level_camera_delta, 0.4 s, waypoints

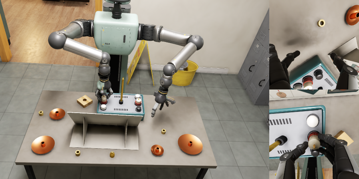R -104 1122 1216, 1 100 1, -100 1 -4, 31, tips 0 -25 145, 23 19 146, 0 24 147, -23 19 146. L 259 1131 1121, -9 98 -15, -58 -18 -80, 87, tips 0 57 146, 23 -102 129, 0 -48 147, -23 -102 129. Base. Camera 1245, 6 65 76, 100 -9 0

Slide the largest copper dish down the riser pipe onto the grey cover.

R500500500500500500484t500507498i500497500m500493499r500497500 L581510434496419526478t500487497i500500500m500510493r500500500 B500500500
